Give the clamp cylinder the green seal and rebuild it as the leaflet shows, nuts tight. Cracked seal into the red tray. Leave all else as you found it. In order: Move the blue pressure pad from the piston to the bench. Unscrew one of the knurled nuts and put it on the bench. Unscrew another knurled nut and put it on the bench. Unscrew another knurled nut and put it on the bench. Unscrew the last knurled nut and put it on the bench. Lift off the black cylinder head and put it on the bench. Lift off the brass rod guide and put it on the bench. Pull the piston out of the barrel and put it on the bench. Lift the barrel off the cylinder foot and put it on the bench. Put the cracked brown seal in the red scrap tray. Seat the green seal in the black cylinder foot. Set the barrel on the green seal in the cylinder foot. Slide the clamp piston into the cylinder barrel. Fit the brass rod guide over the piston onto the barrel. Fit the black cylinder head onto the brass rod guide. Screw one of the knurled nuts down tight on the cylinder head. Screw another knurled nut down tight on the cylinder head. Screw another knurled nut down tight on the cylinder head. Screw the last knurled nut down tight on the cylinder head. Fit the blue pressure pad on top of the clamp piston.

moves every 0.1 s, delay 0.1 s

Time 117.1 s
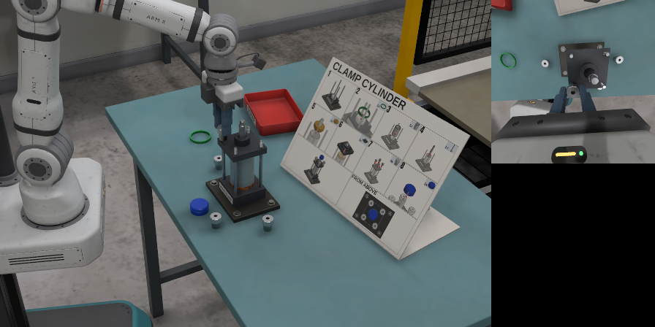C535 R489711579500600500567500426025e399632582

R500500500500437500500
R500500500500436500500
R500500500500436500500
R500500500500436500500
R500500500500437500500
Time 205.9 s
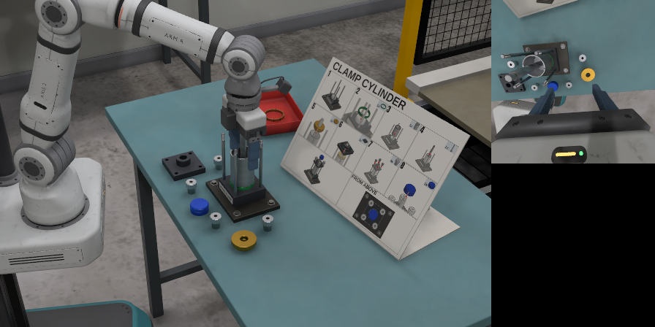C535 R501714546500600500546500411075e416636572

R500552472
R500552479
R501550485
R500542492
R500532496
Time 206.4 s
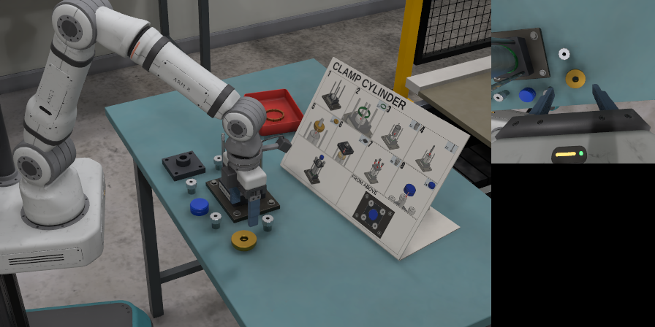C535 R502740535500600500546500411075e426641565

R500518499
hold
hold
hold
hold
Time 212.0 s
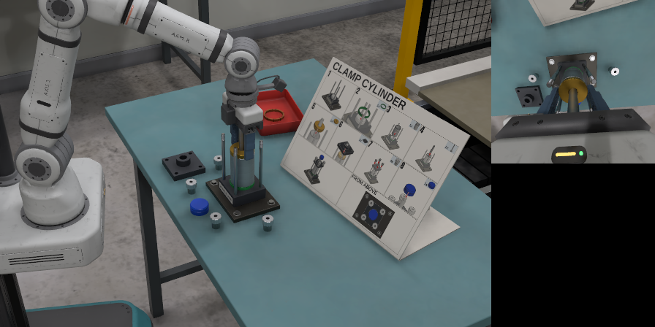C535 R500723576500600500546500411063e413634580

hold
hold
hold
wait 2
R500485500
R499470500500500500527
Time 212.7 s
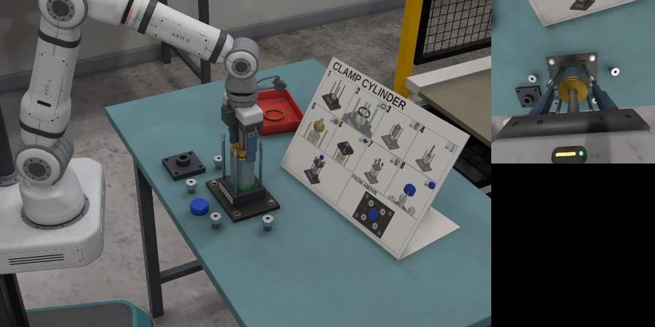C535 R500723576500600500546500411075e412634580

R497455502
R494450505
R488451510
R480460515
R471482523
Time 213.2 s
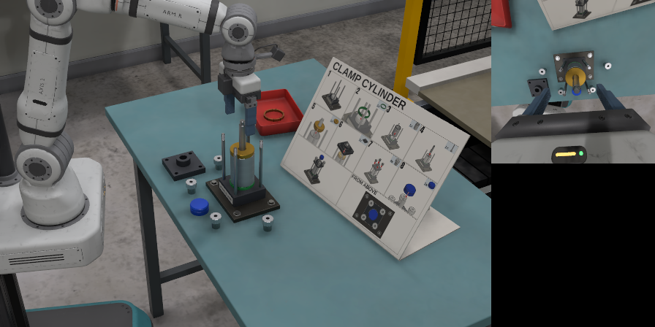C535 R496699580500600500546500411102e403632582

R465506528
R463526529
R465536527
R468541524
R470544523
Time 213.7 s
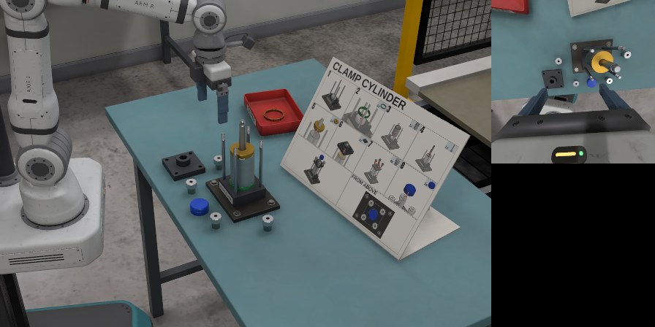C535 R480709592500600499546499411102e389631582

R472546522
R474547521501500500500
R477546519
R479543516
R485537511
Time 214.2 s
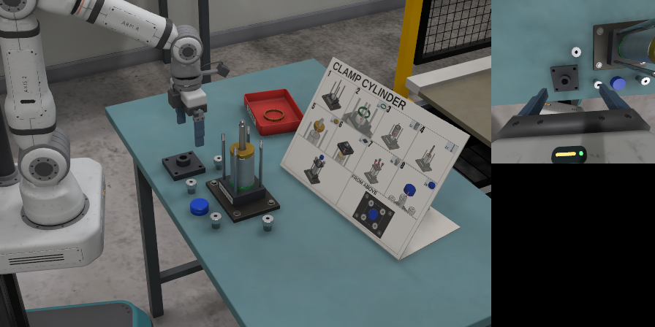C535 R466732602500600500546500411102e387631582

R490529507
R496517503
hold
R500500500
hold
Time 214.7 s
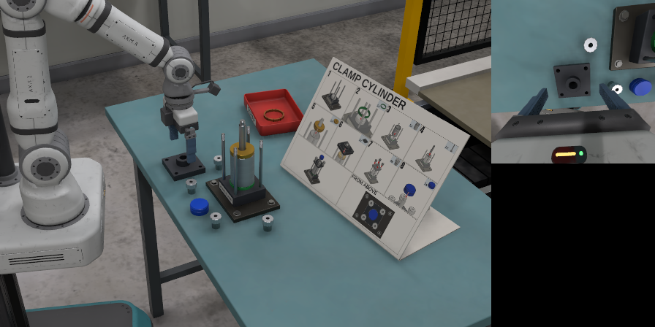C535 R463742604500600500546500411102e389631583

hold
R500508500
R500518500
R500525500
R500526500
R500522500
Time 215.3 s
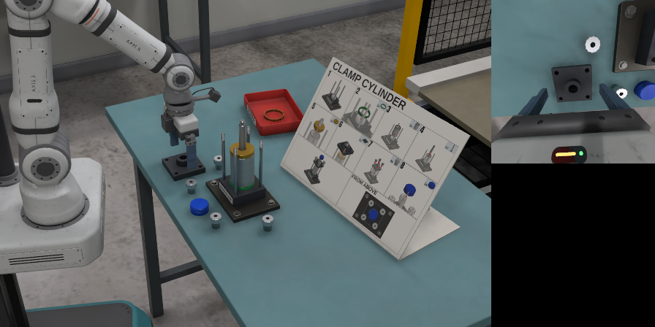C535 R463749604500600500546500411102e396631585

R500517500
R500509500
hold
hold
R500499500500500500468
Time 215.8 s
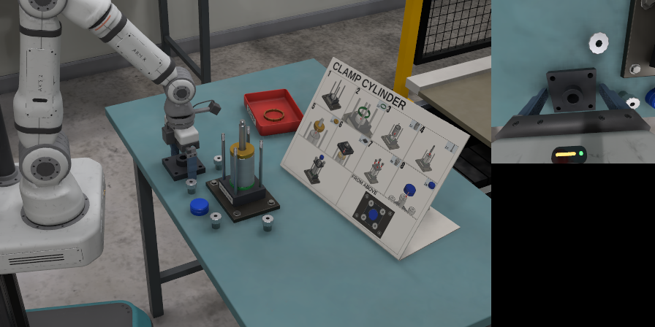C535 R463755604500600500546500411102e399632586

hold
hold
hold
hold
hold
hold
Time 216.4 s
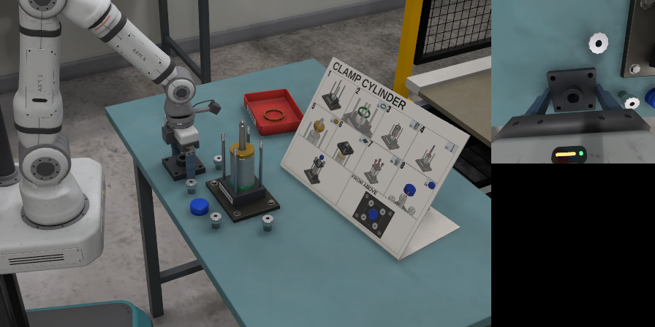C535 R463755604500600500546500411084e399632586

hold
R500488500
R500474500
R501458499
R503449498
R507445495
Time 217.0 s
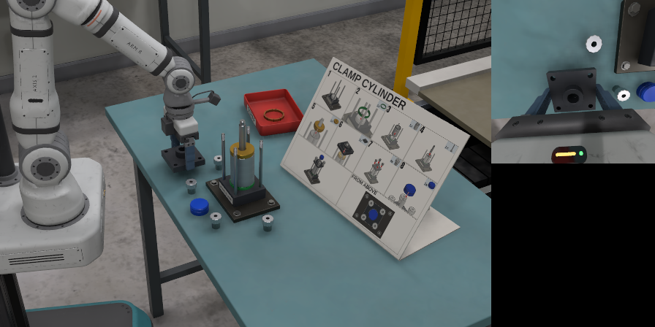C535 R463744604500600500546500411084e389631583

R511446492
R515448488
R519451485
R523454481
R528458479
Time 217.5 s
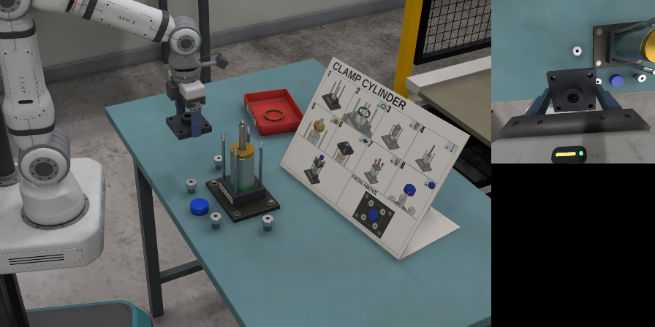C535 R471715598500600501546501411084e384631582

R532462476
R534466473
R536471471
R537475470
R537482471
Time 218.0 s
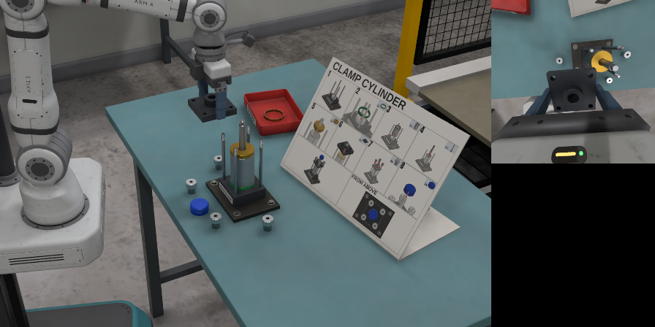C535 R487700586500600501546501411084e397631582

R533490474
R525500481
R515507488
R507507494
hold
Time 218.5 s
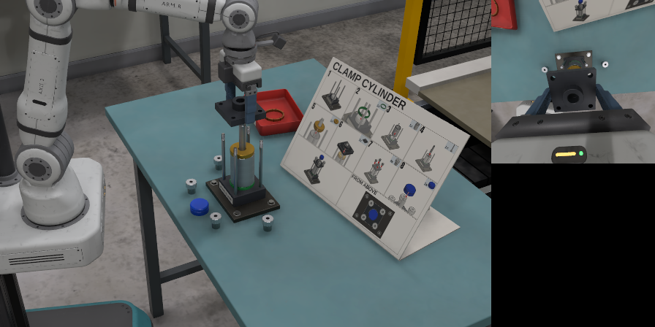C535 R500699576500600500546500411084e408633581

hold
hold
R500507501
R500516501
R499524500
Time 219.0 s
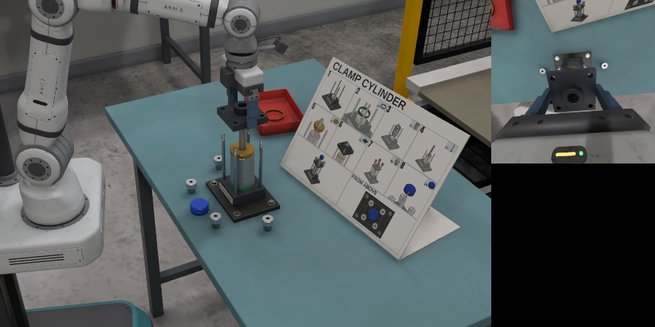C535 R500702576500600500546500411084e408633581

R499526500
R499522500
R500515500
R500510500
R500508500
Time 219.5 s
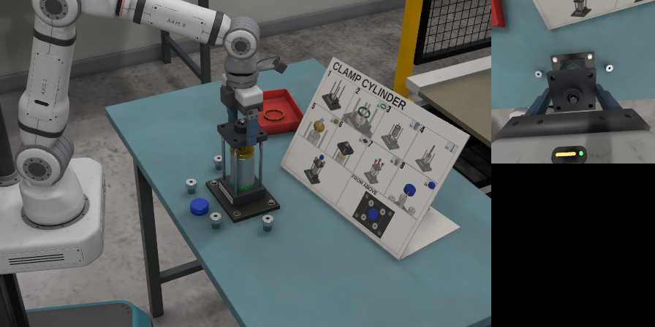C535 R500713576500600500546500411084e410634581

R499505500
hold
hold
R500498500
hold
R500503500
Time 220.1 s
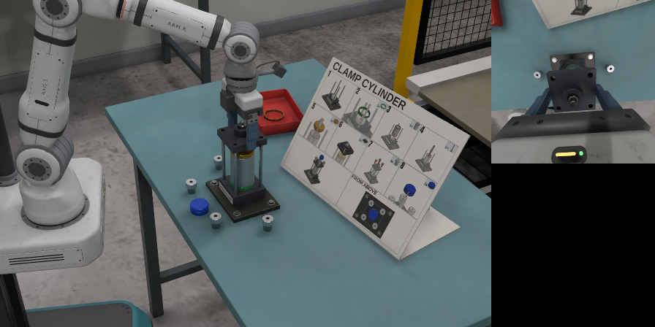C535 R500714576500600500546500411084e410634581

R500511500
R500516500
R500513500
R500507500
hold
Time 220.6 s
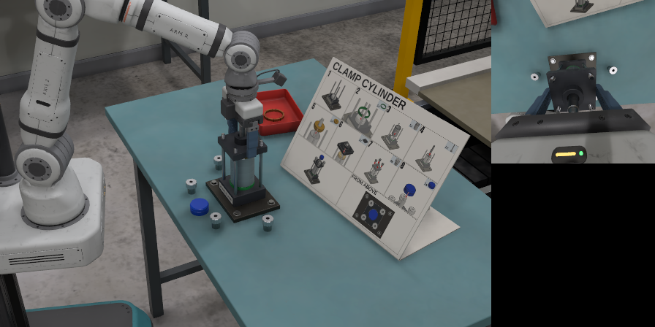C535 R500720576500600500546500411084e412634580

hold
hold
R499500500500500500518
hold
hold
hold
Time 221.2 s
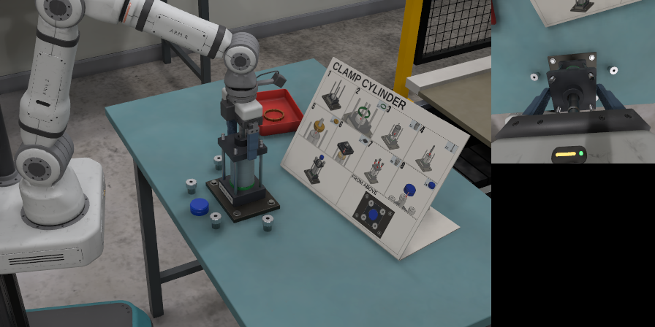C535 R500720576500600500546500411100e411634580

hold
R500500500
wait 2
R500487500
R500473500
R499458500
R498451500500500500460
